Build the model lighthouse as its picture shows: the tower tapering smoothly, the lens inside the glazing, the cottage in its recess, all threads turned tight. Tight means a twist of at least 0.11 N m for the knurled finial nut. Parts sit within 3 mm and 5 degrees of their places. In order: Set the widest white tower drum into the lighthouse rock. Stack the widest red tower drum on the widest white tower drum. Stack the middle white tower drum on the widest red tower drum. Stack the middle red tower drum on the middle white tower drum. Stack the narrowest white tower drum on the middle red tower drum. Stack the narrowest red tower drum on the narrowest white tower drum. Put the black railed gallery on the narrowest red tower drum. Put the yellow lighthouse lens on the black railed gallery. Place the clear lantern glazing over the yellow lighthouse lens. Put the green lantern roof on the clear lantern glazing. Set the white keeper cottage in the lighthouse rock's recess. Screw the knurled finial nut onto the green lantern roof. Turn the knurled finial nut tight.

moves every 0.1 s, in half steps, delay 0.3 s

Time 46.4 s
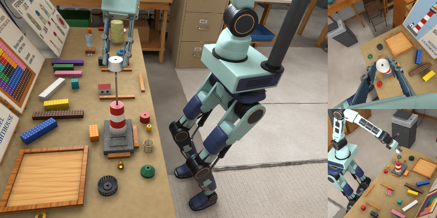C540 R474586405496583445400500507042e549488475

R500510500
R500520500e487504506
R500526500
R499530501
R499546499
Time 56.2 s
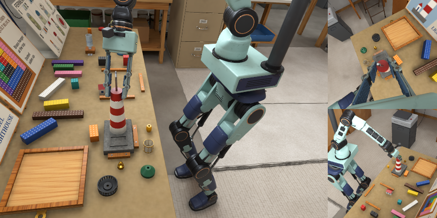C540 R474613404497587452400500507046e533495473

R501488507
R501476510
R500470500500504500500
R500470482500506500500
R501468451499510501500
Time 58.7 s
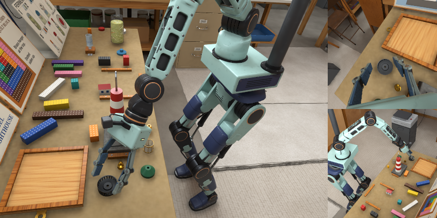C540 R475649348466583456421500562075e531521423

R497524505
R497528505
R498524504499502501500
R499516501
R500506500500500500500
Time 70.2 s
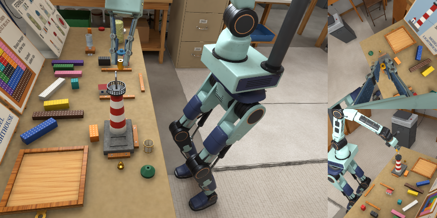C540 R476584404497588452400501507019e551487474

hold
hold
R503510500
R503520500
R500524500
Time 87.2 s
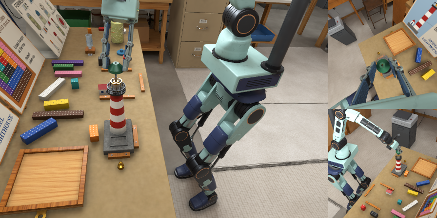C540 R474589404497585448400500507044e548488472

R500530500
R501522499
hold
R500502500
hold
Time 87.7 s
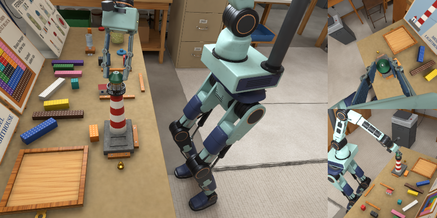C540 R474597404497585448400500507044e544490471

hold
R500502500500500500516
hold
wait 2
R501492504
R501482510
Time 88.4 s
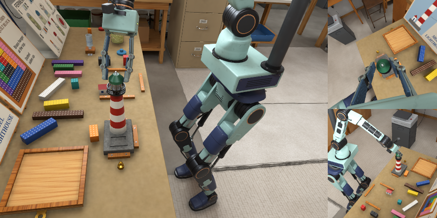C540 R474598404497585448400500507057e544490471

R499480520
R494486529501498499500
R485498546503496500500
R475510568503494500500
R470520583501494499500
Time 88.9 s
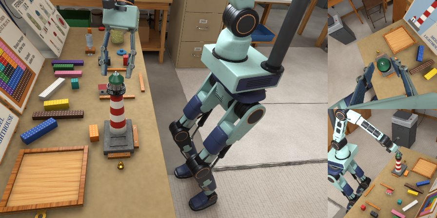C540 R474595406496585448400500507060e546489472

R467528586501492499500
R465536587503490500500
R465544584503490500500
R466554579504488502500
R468566572506484500500
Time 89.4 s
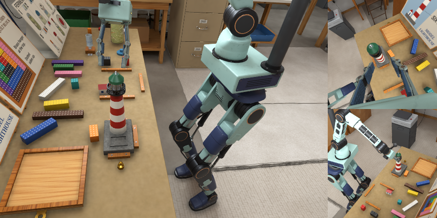C540 R468598425500586449400500501060e540491476

R471574563506482500510e435546529
R472576559504482502500
R474576558504482502500
R474578558504484502500
R476578554504490502500
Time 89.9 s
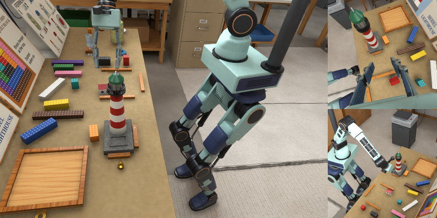C540 R459614446507588452401500487060e525501483

R479574548501492501500
R484562536501494501500
R490548522
R495528510
R500510503
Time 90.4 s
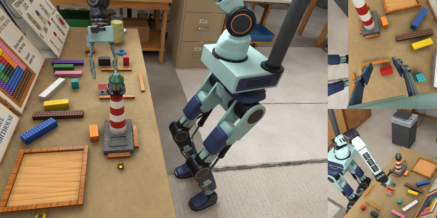C540 R452635461513589455404500474070e510516490

hold
hold
R500500500
R500508500
R500520500
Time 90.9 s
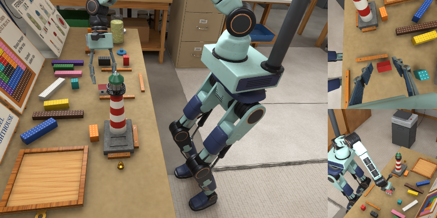C540 R451642464513589456404500473070e506520491

R500528497
R500532497500502500500
R500534497
R501532499
R500522500501502501500
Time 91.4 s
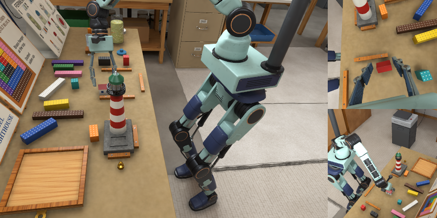C540 R451646464513589456404500473070e505522492

hold
hold
hold
R500500500500500500471
hold
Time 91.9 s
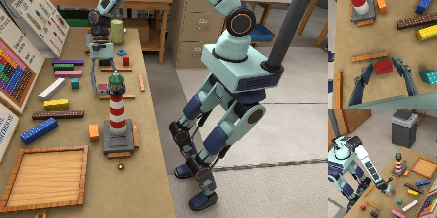C540 R451653463512589456403500474070e503526492

hold
hold
hold
hold
hold
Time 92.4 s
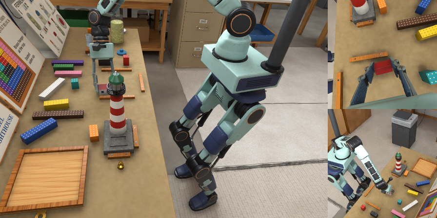C540 R451653463512589456403500474051e503526492

hold
R500486497500494500500
R500470494500488500500
R499462490500482500500
R499464484500478500500
R499464474500472500500
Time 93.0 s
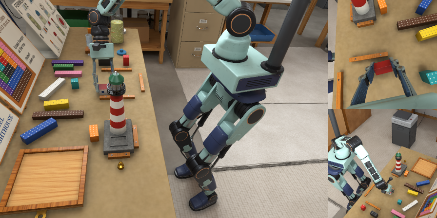C540 R451652463512589457404500473050e503525492

R500466467500466500500
R498472462501464499500
R498478459500464497500
R498482456499464499500
R498486456499462501500
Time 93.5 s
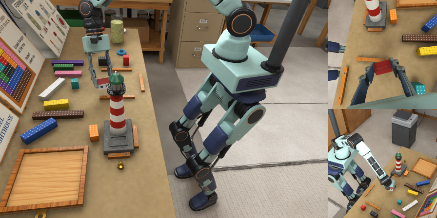C540 R451642458522589461413499451050e504523487

R498488456500462500500
R498492456500464500500
R500496455500464500500
R500496455500462500500
R501498453500462500500
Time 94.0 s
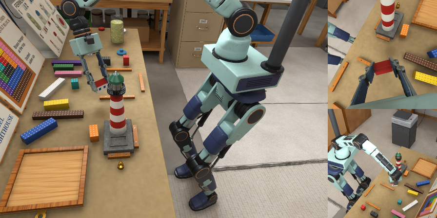C540 R450637446535589471436500423050e500529478

R501498453500464500500
R501500453500464500500
R503502455500462500500
R504502456500462500500
R504502456500464500500
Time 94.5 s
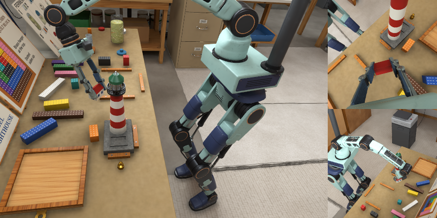C540 R450636433543589485467500406050e497537467

R504502456500464500500
R505504455500464500500
R507504456501462501500
R508504458501462501500
R509504459500462500500
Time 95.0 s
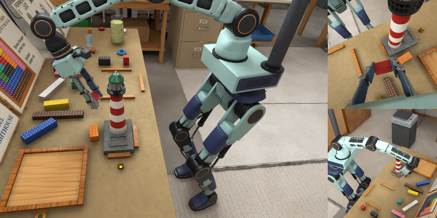C540 R451636421546589501502500400050e496548454

R511504461500464500500
R511502461500464500500
R512502462500462500500
R513504464500462500500
R515502465500464500500
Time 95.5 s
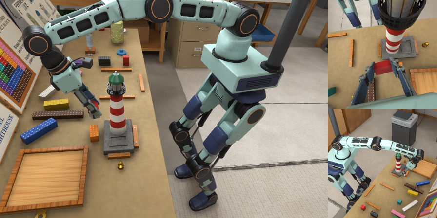C540 R453637410542589518537501407050e499558441

R518502466500462500500
R516500467500462500500
R517498468500462500500
R520500471500464500500
R521498473499464501500
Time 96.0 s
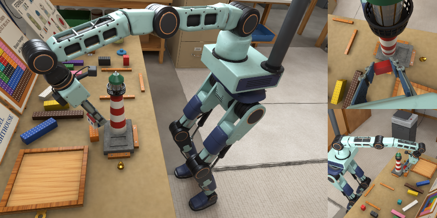C540 R457638400533589531568500427050e504564430

R523498474499464501500
R525498477500462500500
R528498478500462500500
R529496482500464500500
R531496486500464500500e523450498
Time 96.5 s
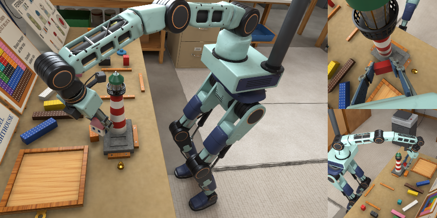C540 R463637392520589541589500455050e510555423

R532500491500462500500e521448503
R532502493500464500500
R530508497500464500500
R528516504500468500500
R518522508500476500500
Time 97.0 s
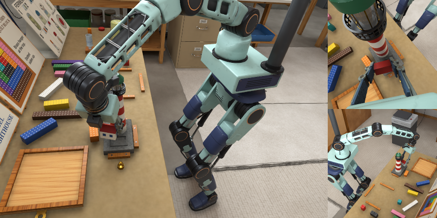C540 R471637388504589545599500490050e517542421

R508522506499484499500
R501514504
R500504503500498500500
hold
hold
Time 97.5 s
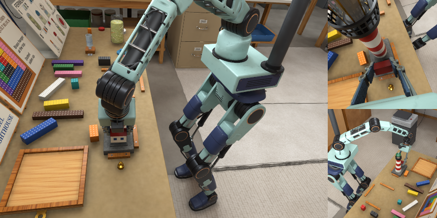C540 R477642389492589545599500517050e521534422

hold
R500498500507500507500
R500498503516502515500
R501500504519502518500
R500502503517502517500
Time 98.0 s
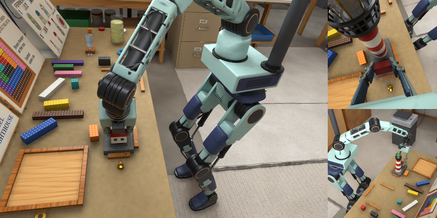C540 R477642389492589545598500517050e521533422

R500506503511502512500
R500510500
R501512501
R500510500
R503508497
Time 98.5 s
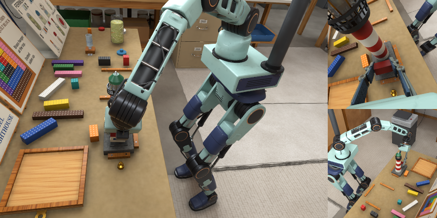C540 R477643390481580556598511516050e526538414

R506504495
R509500495
R507500496499500499500
R501502499495498494500
R500504500489498488500
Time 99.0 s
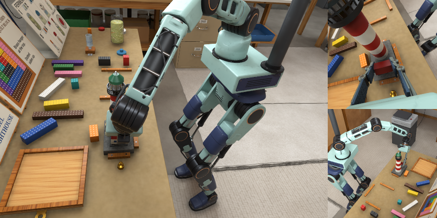C540 R477645390481580557598512516050e526540413

R499506501487498485500
R499506501487500485500
R499506501488500487500
R497506503489498491500
R497504503493498495500
